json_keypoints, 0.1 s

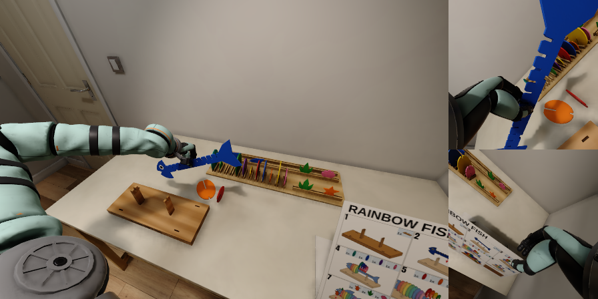R 526 -348 1155, -50 0 -87, 87 -1 -50, 18, tips 13 24 104, 18 55 105, 3 55 105. L 462 401 975, 6 0 -100, -99 -15 -6, 2, tips 14 -32 104, 17 -46 105, 3 -47 105. Base. Head 30 33. Camera 126 45 1403, 67 42 -62, 50 -87 -5
{"right": {"points": [585.9, -347.8, 1258.7, 509.2, -347.6, 1164.5, 542.3, -347.9, 1145.3], "thumb": [12.7, 23.9, 104.0], "index": [17.7, 54.6, 104.8], "middle": [2.9, 55.0, 105.1]}, "left": {"points": [454.8, 401.3, 1094.9, 451.5, 399.8, 974.4, 473.0, 403.0, 975.8], "thumb": [13.5, -32.5, 103.5], "index": [17.1, -46.4, 105.2], "middle": [3.4, -47.4, 105.0]}, "base": [0.0, 0.0, 0.000], "head": [0.522, 0.576]}

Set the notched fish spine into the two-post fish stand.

{"right": {"points": [585.8, -347.7, 1258.6, 509.2, -347.5, 1164.3, 542.1, -347.8, 1145.2], "thumb": [12.8, 24.3, 104.1], "middle": [2.9, 55.3, 105.1]}, "left": {"points": [454.9, 401.1, 1095.3, 452.4, 399.9, 974.9, 472.2, 402.8, 976.1], "thumb": [13.5, -35.4, 103.1], "index": [17.7, -44.1, 104.2], "middle": [3.4, -46.5, 104.6]}, "base": [13.7, -5.4, 0.093]}
